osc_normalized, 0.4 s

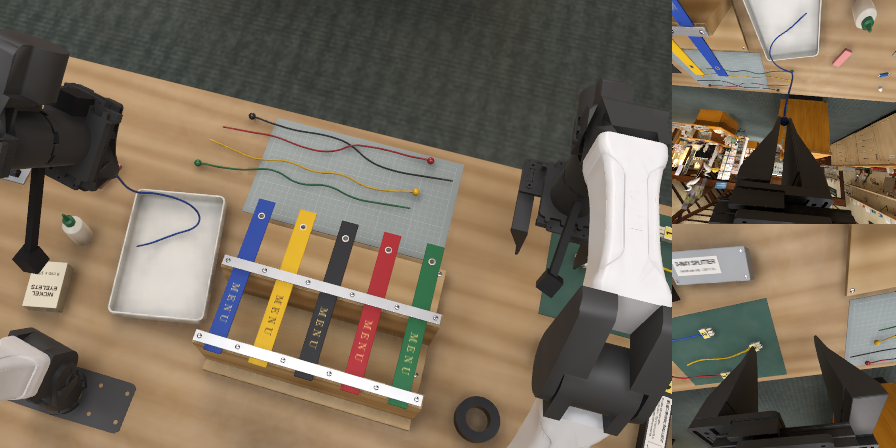R 396 -296 116, 1 -2 -100, 0 100 -2, 75. L 297 253 244, 57 -12 -81, 20 98 0, 10. Camera 22 -105 917, 39 11 -92, 28 -96 1

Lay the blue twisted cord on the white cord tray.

[0.000, 0.000, 0.000, 0.000, 0.000, 0.000, -1.00, -0.017, -0.066, -0.479, 0.093, 0.402, -0.070, 0.99]
